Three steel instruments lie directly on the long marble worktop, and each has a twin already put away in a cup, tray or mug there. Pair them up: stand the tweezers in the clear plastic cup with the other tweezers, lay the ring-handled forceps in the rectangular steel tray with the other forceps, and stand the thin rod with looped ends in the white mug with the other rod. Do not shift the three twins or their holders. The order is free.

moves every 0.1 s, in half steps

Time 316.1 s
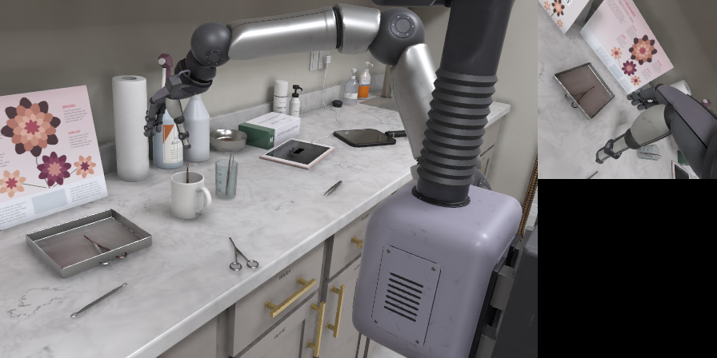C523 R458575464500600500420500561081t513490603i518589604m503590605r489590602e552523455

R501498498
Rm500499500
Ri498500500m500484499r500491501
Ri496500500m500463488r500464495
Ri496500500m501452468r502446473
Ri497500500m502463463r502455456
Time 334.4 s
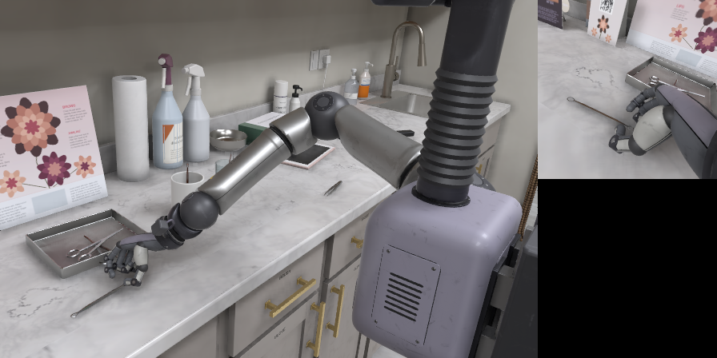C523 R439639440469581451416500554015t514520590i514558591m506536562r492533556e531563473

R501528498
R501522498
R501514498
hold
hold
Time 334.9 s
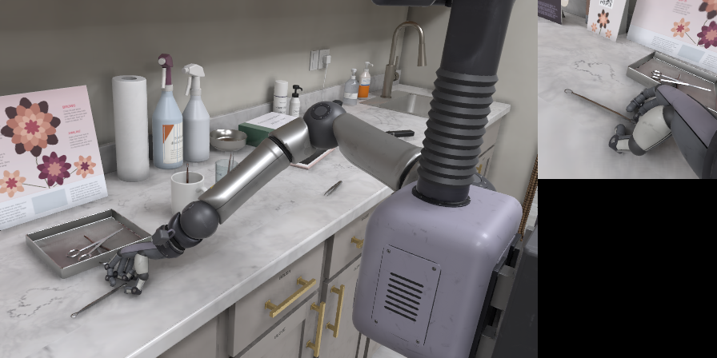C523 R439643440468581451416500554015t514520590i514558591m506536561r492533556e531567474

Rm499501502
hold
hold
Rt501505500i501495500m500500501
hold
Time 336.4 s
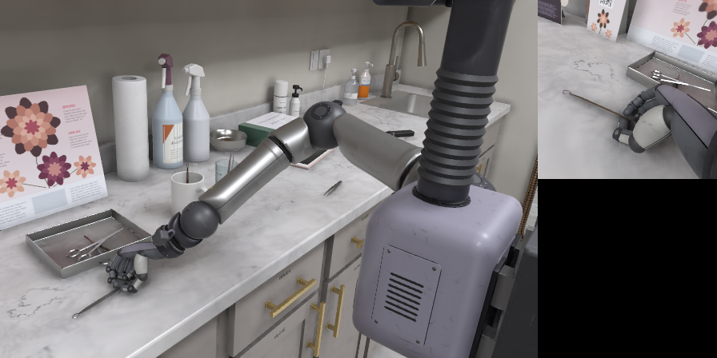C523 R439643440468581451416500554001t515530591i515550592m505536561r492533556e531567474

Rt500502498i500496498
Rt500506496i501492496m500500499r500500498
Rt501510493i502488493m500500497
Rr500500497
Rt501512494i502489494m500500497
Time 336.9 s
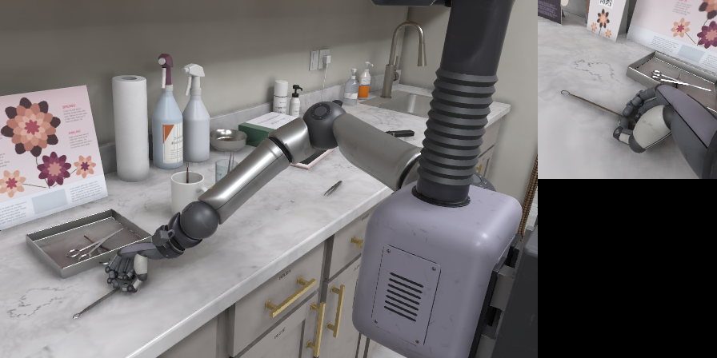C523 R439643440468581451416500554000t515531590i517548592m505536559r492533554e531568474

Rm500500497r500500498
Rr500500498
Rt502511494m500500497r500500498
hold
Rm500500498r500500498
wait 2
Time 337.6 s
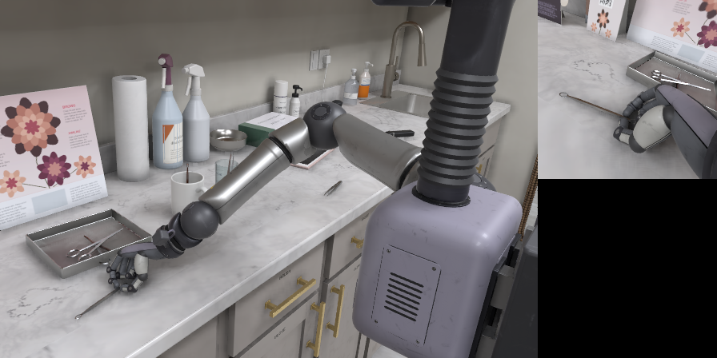C523 R439643440468581451416500554000t515531590i515548592m505536554r492533550e531568474

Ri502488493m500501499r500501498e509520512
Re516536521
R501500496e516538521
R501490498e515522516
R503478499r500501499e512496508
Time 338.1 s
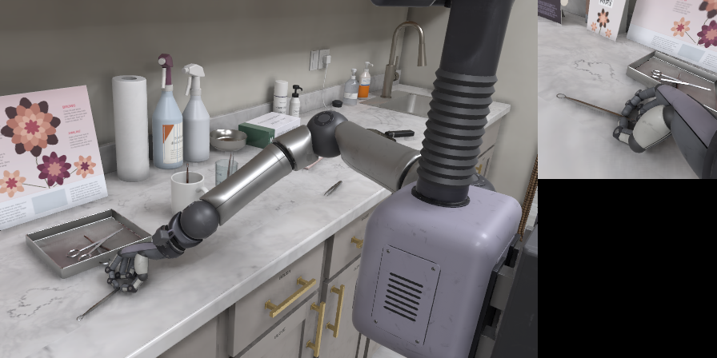C523 R439643440469581451416500554000t515530590i518547592m505537553r491534548e533573477

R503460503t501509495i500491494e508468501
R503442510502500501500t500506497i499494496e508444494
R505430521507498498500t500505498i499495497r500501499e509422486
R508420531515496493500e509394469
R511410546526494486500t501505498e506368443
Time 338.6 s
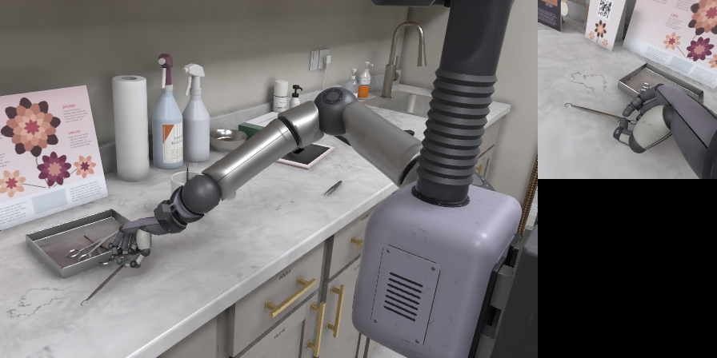C523 R440630445471584454415499553000t515530591i516548592m505537553r491536547e535561476

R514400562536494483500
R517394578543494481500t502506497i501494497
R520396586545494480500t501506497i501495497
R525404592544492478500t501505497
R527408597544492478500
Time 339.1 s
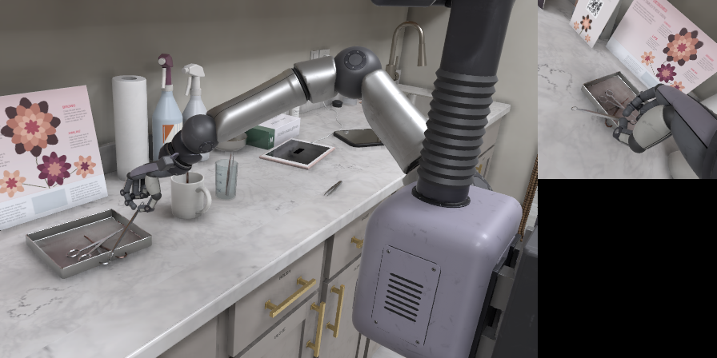C523 R444610463485597481412496548000t515530591i516547592m505537553r491536546e540541468

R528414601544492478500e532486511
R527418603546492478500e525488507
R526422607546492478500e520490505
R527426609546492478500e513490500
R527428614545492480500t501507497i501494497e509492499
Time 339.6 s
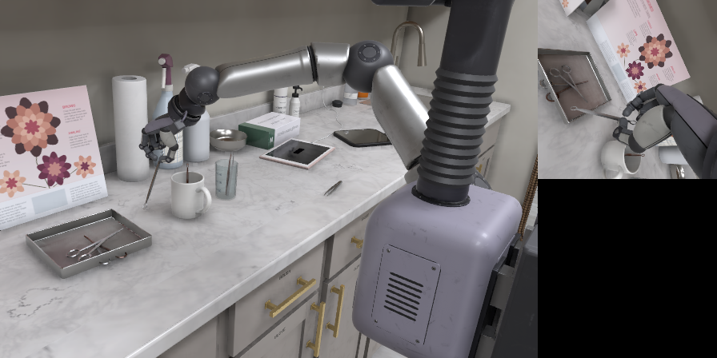C523 R450593487500599513409495541000t515530590i516547592m505537553r491536546e546538469

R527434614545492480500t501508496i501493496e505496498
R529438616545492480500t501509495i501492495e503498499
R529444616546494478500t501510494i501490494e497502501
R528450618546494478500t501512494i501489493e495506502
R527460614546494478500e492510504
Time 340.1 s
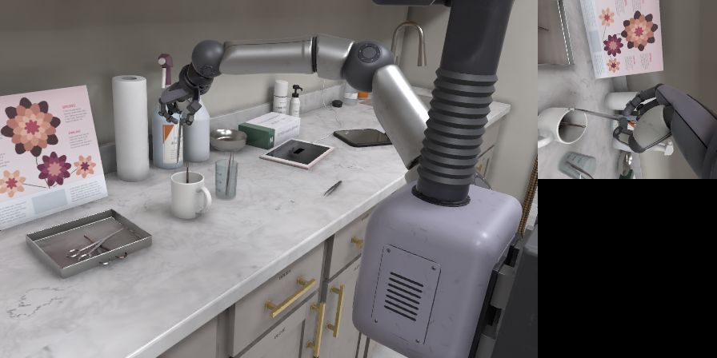C523 R457581513513589544406496535000t515530591i517547592m505537553r491536546e546538469

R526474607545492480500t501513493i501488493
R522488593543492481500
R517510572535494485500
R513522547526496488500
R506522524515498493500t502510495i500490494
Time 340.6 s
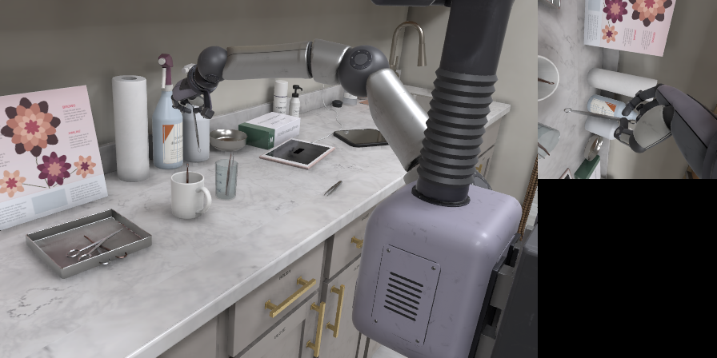C523 R461581531520572566405499530000t514531591i517547592m505537553r491536546e544541470

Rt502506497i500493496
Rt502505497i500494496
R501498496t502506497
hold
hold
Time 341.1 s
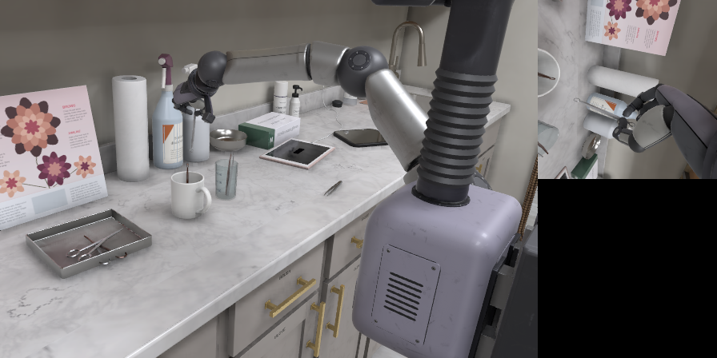C523 R461582532520571568404499529000t516530591i515547592m505537553r491536546e544541470

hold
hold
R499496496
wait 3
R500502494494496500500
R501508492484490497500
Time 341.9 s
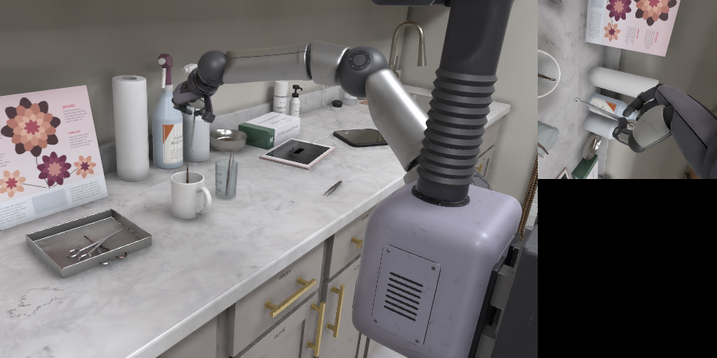C523 R461582531520572567404500528000t516530591i515547592m505537553r491536546e544541471

R501518492474486495500
R499530496470482494500
R499550497470482494500
R498564499476486496500
R499578497484490497500
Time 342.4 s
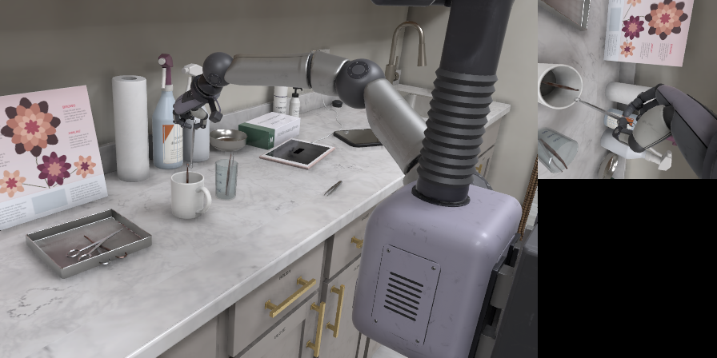C523 R460592531516583553402509517000t516530591i515547592m505537553r491536546e545547476

R499584496
R499588491e499528515
R499586491
R499576491
R500564494
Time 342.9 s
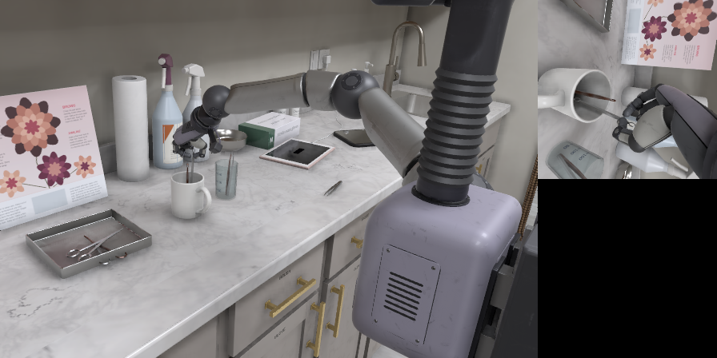C523 R460610530516584552402510515000t516530591i515547592m505537553r491536546e544553478

R500544494
R501532496
hold
Rt499506497
R499500496
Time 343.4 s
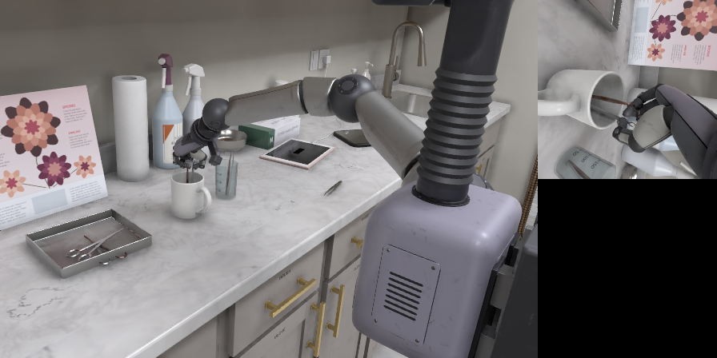C523 R460615530516584552402509515000t515530591i515547592m505537553r491536546e543555479

hold
hold
hold
Rt501503498i501497498
Rt501500500i500500501
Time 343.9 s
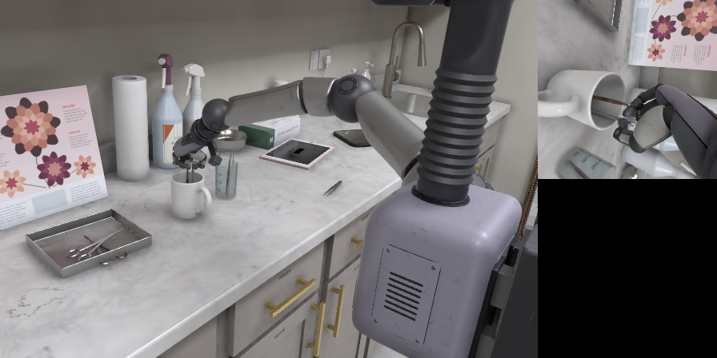C523 R460615529516584552402509515000t515530591i516547592m505537553r491536546e543555479

Rt500498500i500502500
Rt500497500i499503500
Rt500494500i499507500m500500501r500499501
Ri499506500m500499505r500499504
Rm500500505r500498506
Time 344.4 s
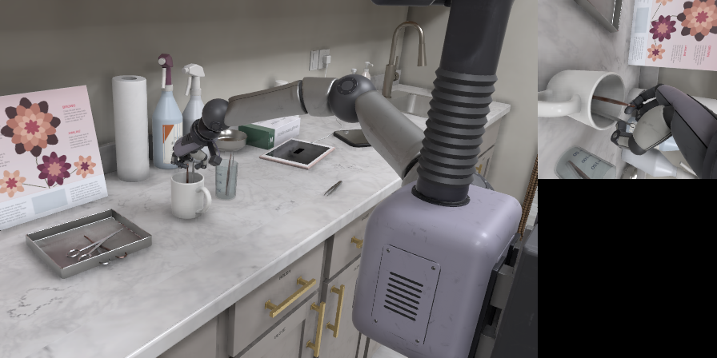C523 R460615529516584552402509515008t515525591i515554592m505537555r491535549e543555479

Rm500500505r500499507
Rm500500505
Rr500500503
hold
Rm500500502
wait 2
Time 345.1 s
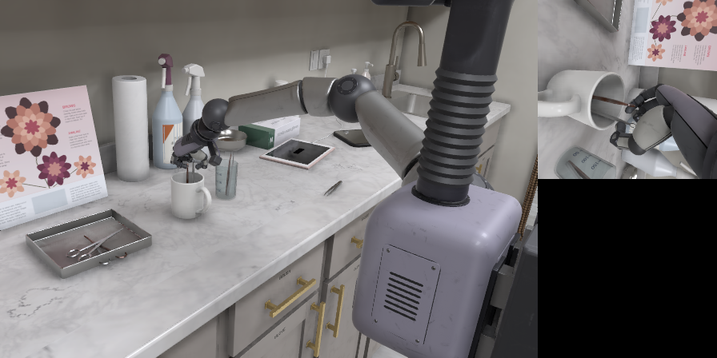C523 R460615529516584552402509515010t515524591i514555592m505536562r491534555e543555479

R498478493
R496458492500502500500
R493430495499508502500
R492412504499516502500
R507396517499528502500
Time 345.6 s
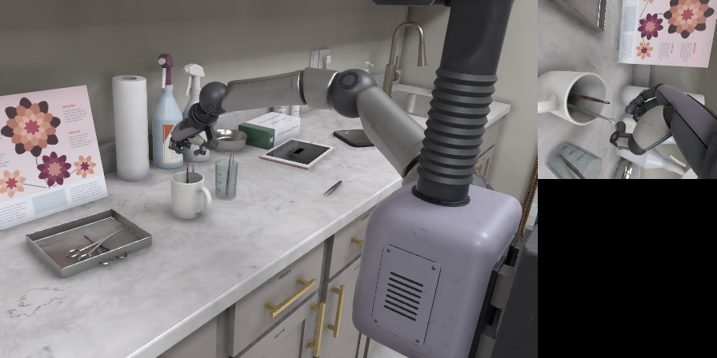C523 R459604530518584551402509520010t515524591i514555592m505536562r491534555e542552477

R527390526499538502500e496474482
R564402517499546504500e529454489
R596422498501550504500e564434493
R619446475501550504500
R628462457499550504500
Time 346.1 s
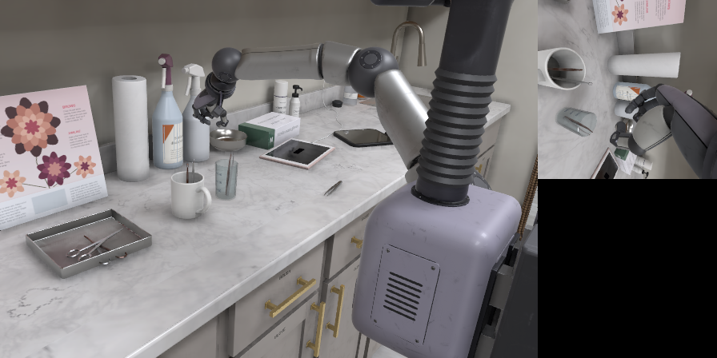C523 R476587531531585542414506551010t515524591i514555592m505536562r491534555e550541474

R626476445499550504500
R620486439499550504500e585442475
R609492439499542502500
R592494446497532501500
R560496462498518499500
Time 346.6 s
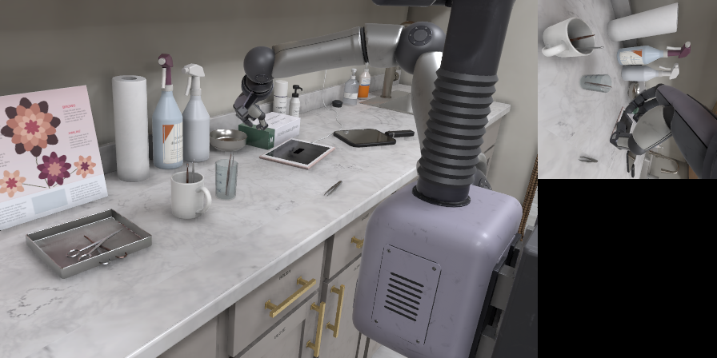C523 R499585519540587531433505574010t515524591i514555592m505536562r491534555e568529470

R529498478
hold
hold
hold
hold
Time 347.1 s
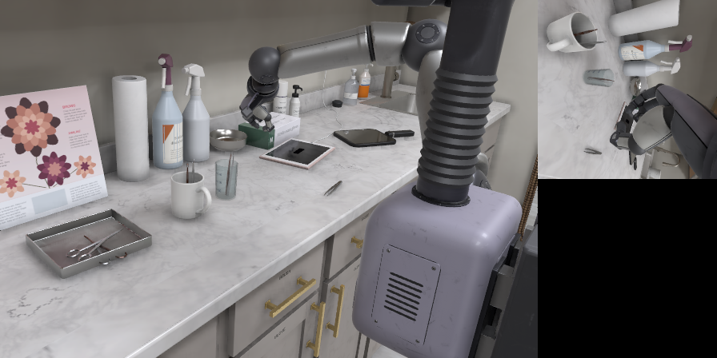C523 R501585518541586529435505575010t515524591i514555592m505536562r491534555e570528469

R508504503501504503500t499497499i500504499
R514510509504512506500
R526520522510528514500
R534526529517544523500
R542534536522556529500e496502501
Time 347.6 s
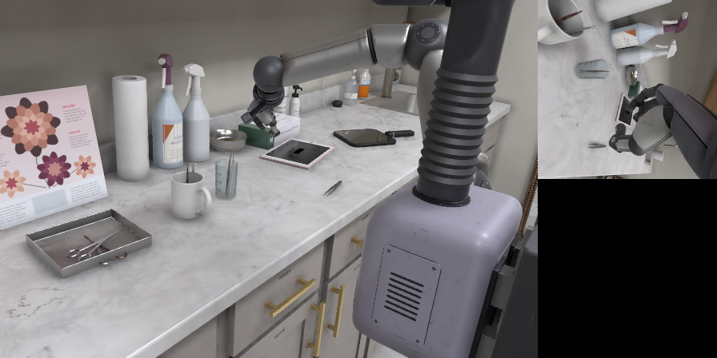C523 R506588522538588528449495586014t514521590i514559591m505537562r491534555e571528468

R547538540525562532500e492506506
R552544544525564532500
R553544547525566532500
R553546547524566534500
R553546547526566535500
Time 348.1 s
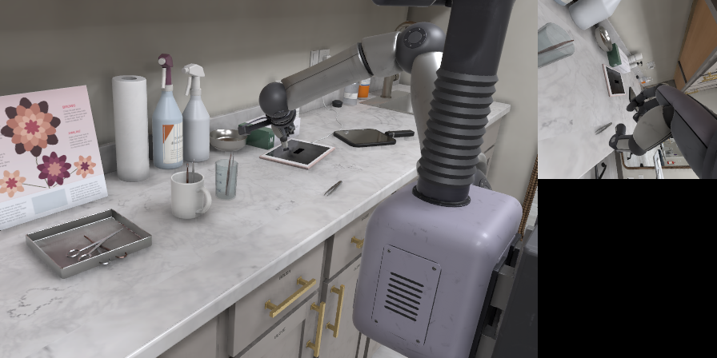C523 R516598532529592527497473596014t514521590i514559591m505537562r491534555e568529470

R553546547526564535500e479528524
R553546549527564533500e479534529
R553548547525566532500
R553548547525566532500
R553550547524566534500
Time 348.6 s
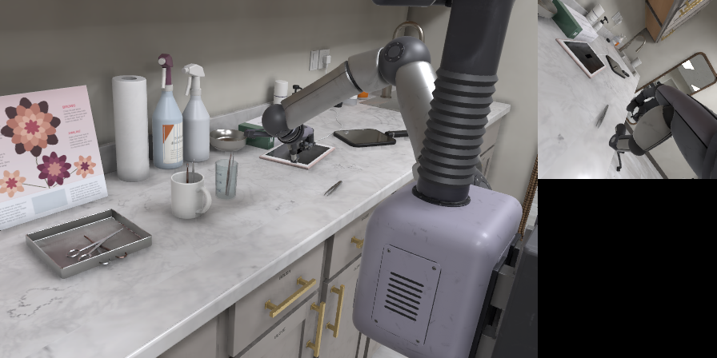C523 R527608542521592532548462579014t514521590i514559591m505537562r491534555e563536475

R552550546526566535500
R552550546526566535500e485556535
R552550546527566533500
R550550543525564532500
R550552543525564532500
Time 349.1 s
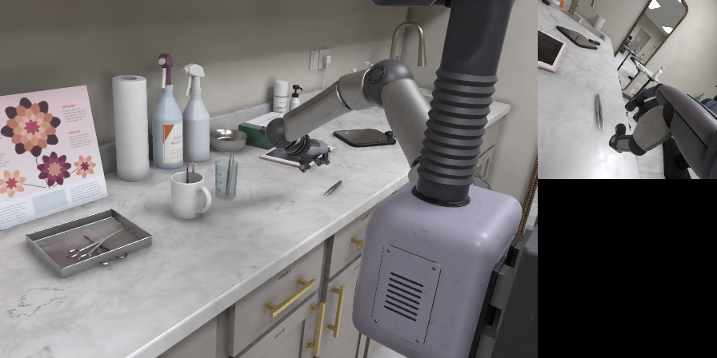C523 R538619553515590540586468540014t514521590i514559591m505537562r491534555e559547482

R547552542525564532500
R545552540526566535500
R542550536526566535500
R537546532525564532500
R527540525522556529500
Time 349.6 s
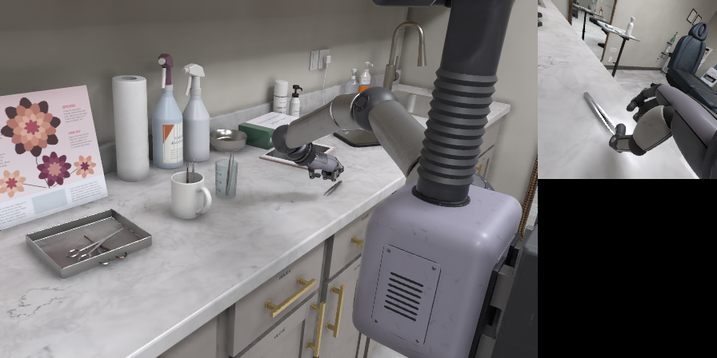C523 R547630562515586549599488490014t514521590i514559591m505537562r491534555e556562487

R520532516517546523500
R512526508513532517500
R509520505509520512500
R504514501504510506500
R503506499
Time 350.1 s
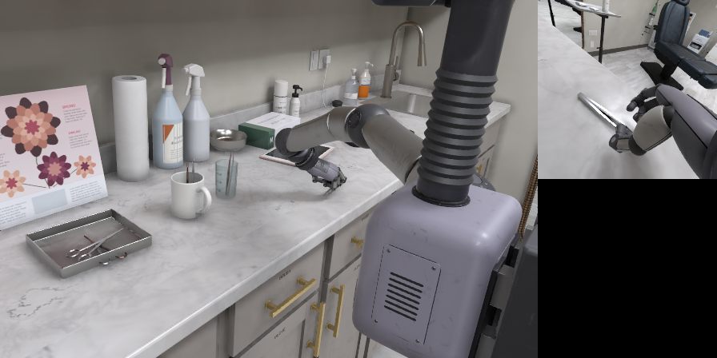C523 R549635564516584552596500471014t514521590i514559591m505537562r491534555e554571489

hold
hold
R501512496
R501524496e504518501
R500534494500498500500
R500534494500496500500
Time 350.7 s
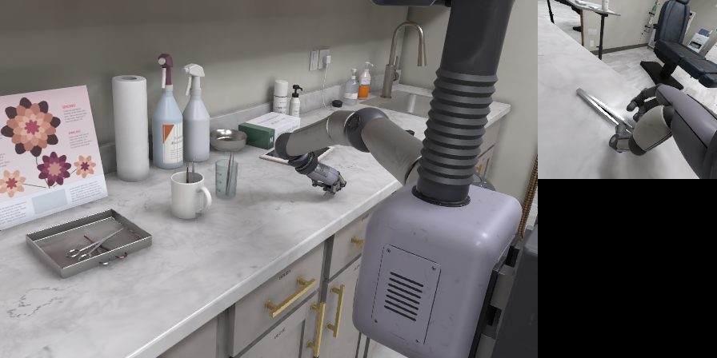C523 R549639564516584552596500471014t514521590i514559591m505537562r491534555e554573489

R499528496
R499520496500496500500
R499512497
hold
R501502498t500499501
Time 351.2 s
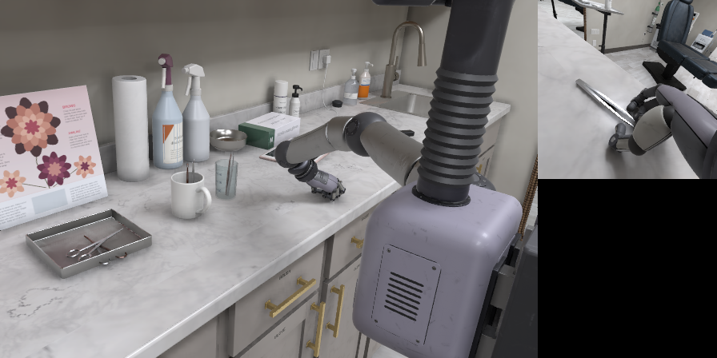C523 R549643563515584552596500473014t514521590i515559591m505537562r491534555e554575489

Ri499500501
Rt499499501
hold
Rt500504501i500496501
Rt500505500
Ri501495500
Ri501495500
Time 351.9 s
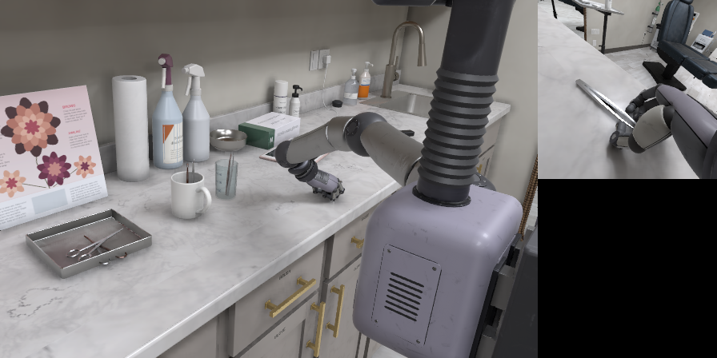C523 R549643563515584552596500473009t515524590i515555591m505537562r491534555e554575489

Ri501495500
Rt499499500i500495500
Rt499496500i500495500
Rt500501499i500499499
Rt500506498i501496497m500500498r500500499
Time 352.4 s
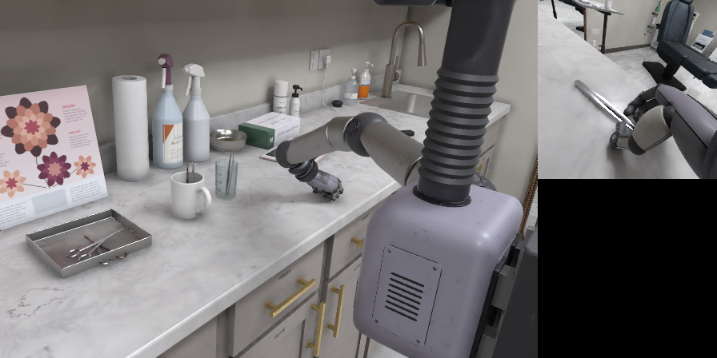C523 R549643563515584552596500473006t515524590i515549591m505537562r491534555e554575489

Rt501511496i502492495m500500497r500500498
Rt500510496
Rt500510497i501490496m500500497r500500498
Rt500510496i501490495m500500497r500500498
Ri502489495r500500498
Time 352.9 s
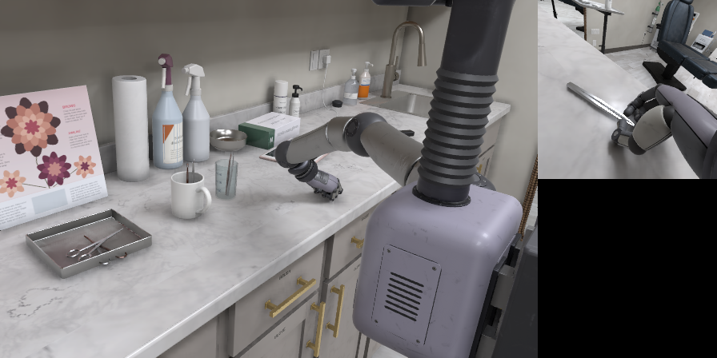C523 R549643563515584552596500473003t515527590i515548591m505537558r491534552e554575489

Rt500511495i502489494m500500497r500500498
Rr500500498
hold
R501496498t501511495m500500498r500501498
R501492498
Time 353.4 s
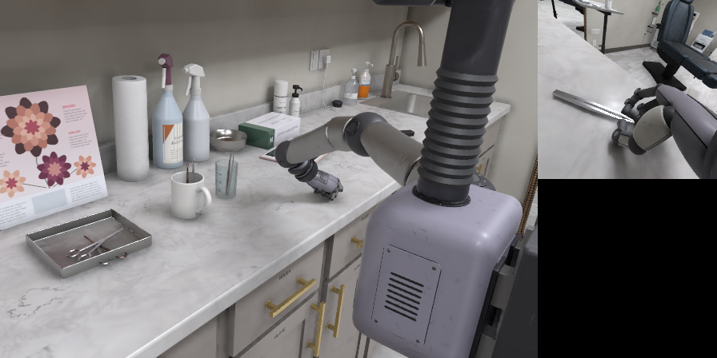C523 R549643563515584552596500473003t515527590i519548592m505537555r491535549e554575489

R501484498
R499476497t501508497i498491495m500501498r500501498
R499468496500496500500t501505498i498494497
R497462497497490501500
R497460497493478502500i501495497
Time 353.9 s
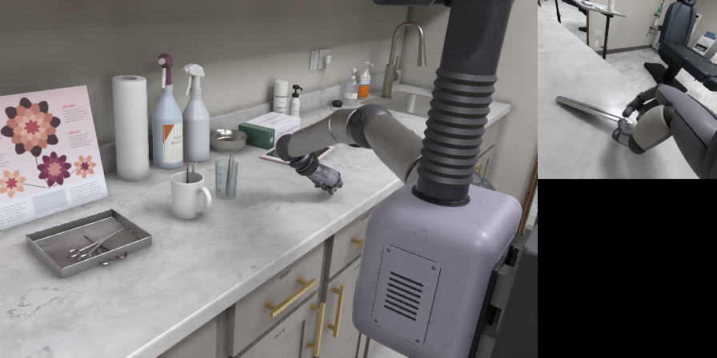C523 R549638563513585552597500476000t515529590i516545591m505538552r491536547e556571489

R497458497487466502500t500506498i500496498
R495456496481450500500e556438499
R491452497477438498500
R487450495473432497500i501496499
R482452496474428495500t500505497i501495498
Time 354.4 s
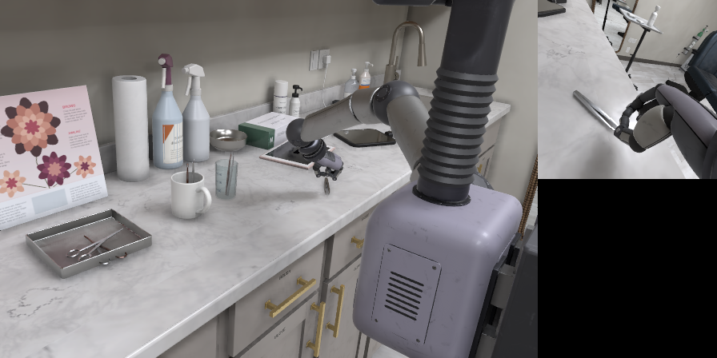C523 R546629563495592540599498515000t515533589i516543590m505538552r491536547e566558488

R476452496473428492500t501505498i501495498
R472452496474426489500t501506497i501494497
R468452495478426486500t501507497i501493497e537476492
R463452495478426484500t501509496i501492496e531482492
R458454493479428482500t501511495i502491495e522488493
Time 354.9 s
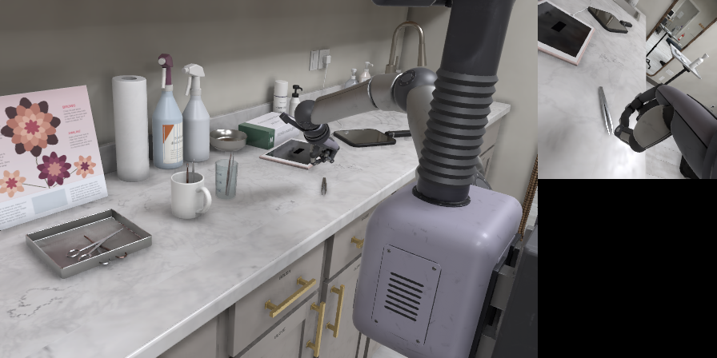C523 R540620562488598518577498564000t515533590i517541590m505538552r491536547e575551486

R462460495485438482500i502491494
R474474495491460488500t501509496i501493496m500501499r500501499
Rt501504498i501497498m500501498r500501498
Rt500501499i500499499m501500500r500500499
Rm500499503r500499502
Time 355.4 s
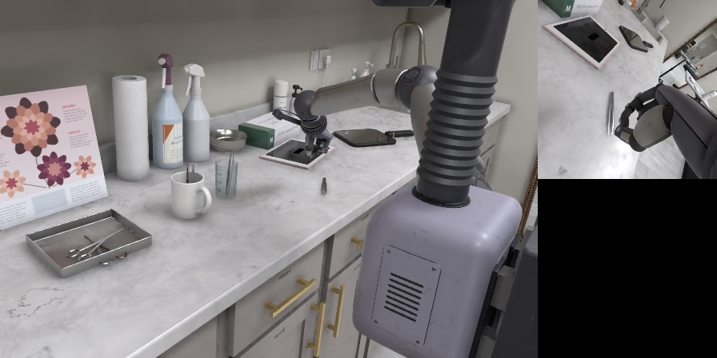C523 R536616561492599510560497580000t515533590i516542591m506538551r491537546e576550486

Ri500499499m500499504r500498503
R501500503m500499504r500499504
R507510522503498503500
R514522545506496508500m500500502r500500502
R520536569508492518500
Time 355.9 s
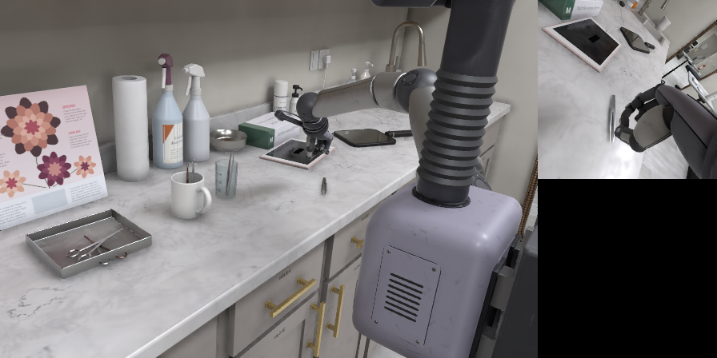C523 R537618566489599511559497581000t515533590i517542591m506537556r491535550e576551486

R524548583512488526500
R527560590518484532500m500500501
R529568591521482535500
R525572583521482535500
R522572569518484532500
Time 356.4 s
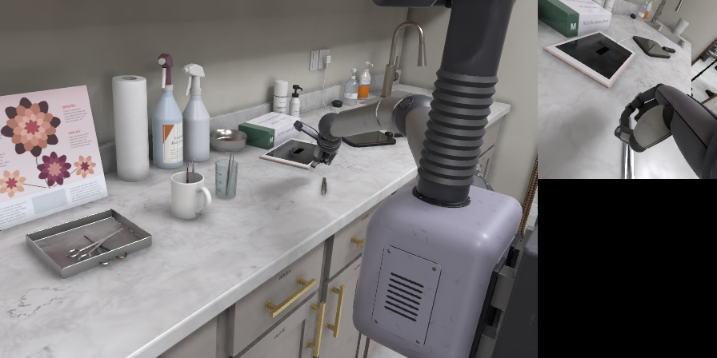C523 R541630583468593519551500586000t515533590i517542591m506537557r491535550e578565491

R518566551515488524500
R514558533511492517500
R507546517
R507532505
R513518494502496501500
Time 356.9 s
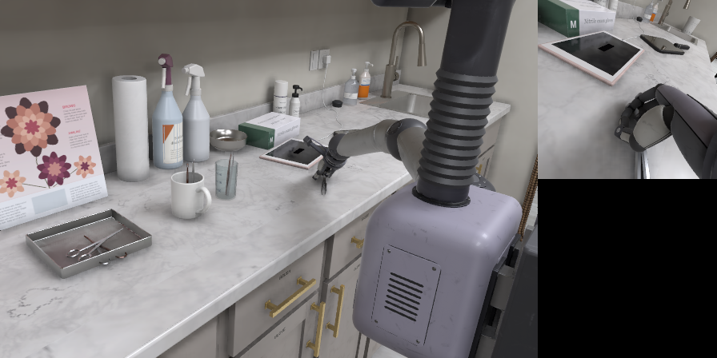C523 R543642591456587523545500589000t515533590i517542591m506537557r491535550e576578493

R524506485500490500500
R538500476500480500500
R551500469500470500500
R558500463499460502500t500502499
R563498461499454502500t501506497i501495497
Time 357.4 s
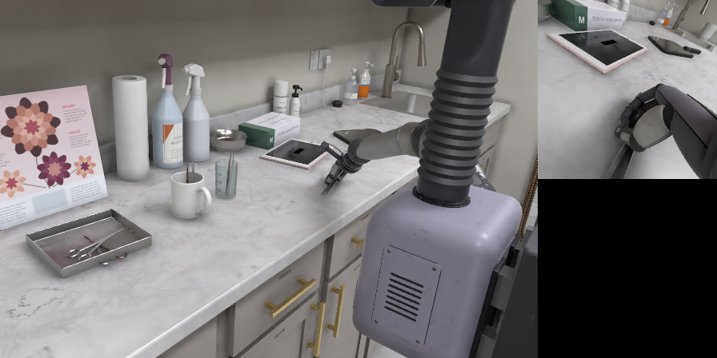C523 R552643585452587514528501596000t515533589i517542591m506537557r491535550e589577492

R563498461500456500500t501510495i502491494m500500499r500500499
R557496465503460499500t502511494i502490493m500500497r500500498
R547496470503470499500t502512494i501489493
R534494476502478501500t502511494r500501498
R519488483t502510495i502491494m500500498r500501498
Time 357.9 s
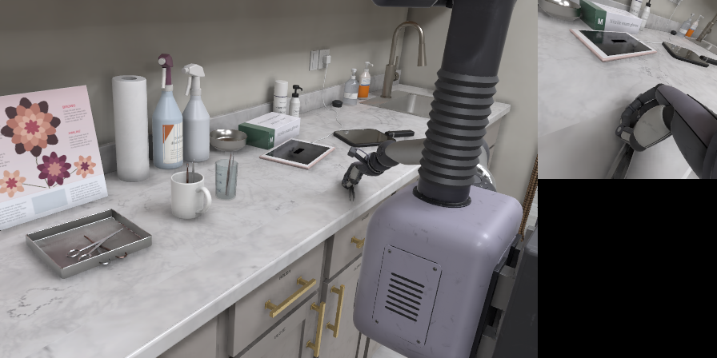C523 R563643579450587503505500600000t514534589i516542591m506537554r491536548e605582487

R508482490500494500500t501505497i501495496m500500498r500501498
R501476492500494500500t501500499i501500499m500500498r500501498
R501472490500488500500m500501500r500500501
R506472483500478500500t500499500m500500502r500499502
R513472477500470500500m500500503r500499503
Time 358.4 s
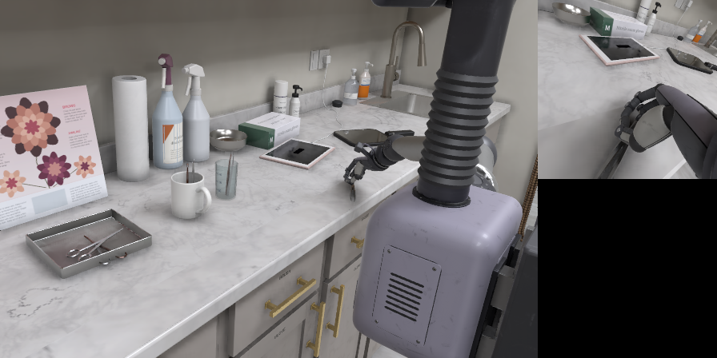C523 R564638577450586498496500600000t514533589i517543591m506537554r491536548e608582486

R515476471500466500500m500499503
R517482470500466500500t500501500r500499502
R516488472500472500500m500500502
R513492475500480500500
R509494482
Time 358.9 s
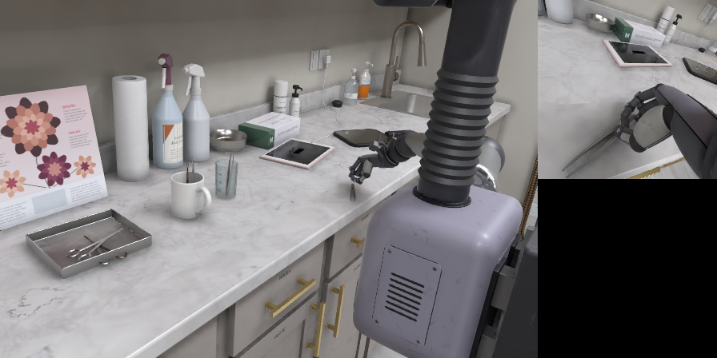C523 R567636572451586488476500597000t514533590i517543591m506537557r491535550e611582484

Rt501502500
R499496496500498500500i500498500
R499498497
hold
hold
R498498499501496496500t500499499i499500499m500500501r500500501
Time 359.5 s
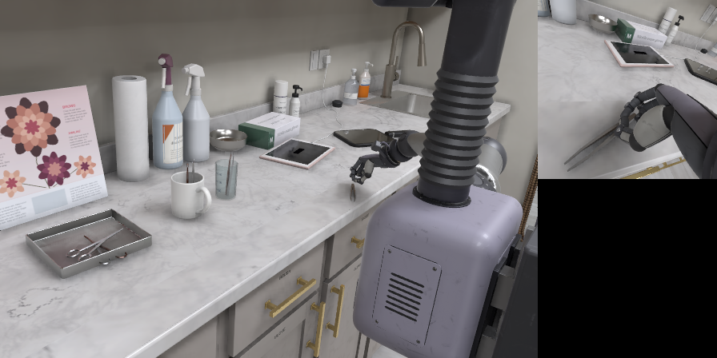C523 R568636571451586487474500597000t515533590i517542592m506537557r491535550e612583483

R497498501505492491500t500493501i499507500m500500503r500500503
R499500504510482484500t499488501i498515500m500500504r500499505
R498500506516474478500t500488501i498516501m500500504
R500500506520468475500i498511500
R498498506520466473500t500497500i499504500
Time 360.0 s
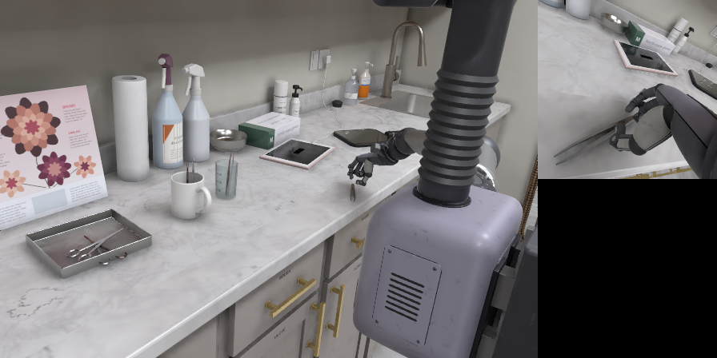C523 R568636572463592489462496592014t514521591i515558592m506537562r491534555e609582485

R500500506521466471500
R497500508521464471500
R499500508521464471500
R497500509521464471500
R499500508521466471500
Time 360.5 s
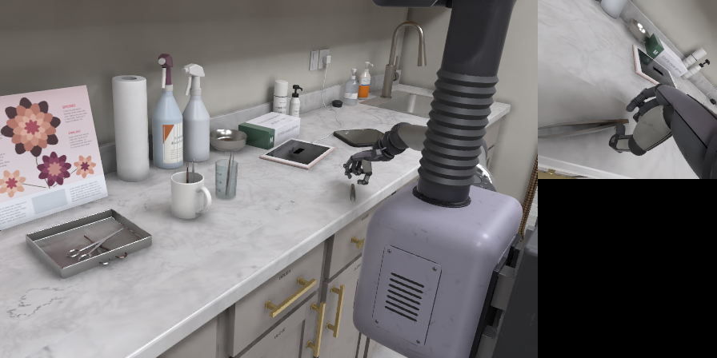C523 R569637575484599496438493578015t514520591i514559592m506537562r491534555e603581488

R499500508522466469500
R500500506522466469500
R498498506521464471500
R499498504518470474500
R499498504514476479500
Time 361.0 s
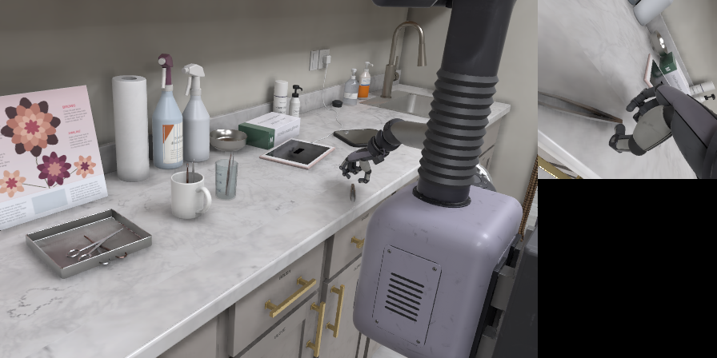C523 R569637577505599510420498559015t514520591i514559592m506537562r491534555e599580489

R499500502508484488500
hold
R499498497503498499500
hold
hold
